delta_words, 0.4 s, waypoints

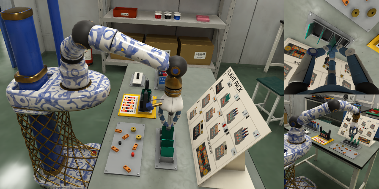R 125 548 655, 0 100 -1, 9 1 100, 0, tips 0 -8 147, 6 5 146, -5 5 146. Base. Camera 658, 2 53 85, 100 -4 0

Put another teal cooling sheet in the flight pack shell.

R left 33 up 91 away 121 tipaway 0 open 8t500518489i484486487m516486487 B500500500
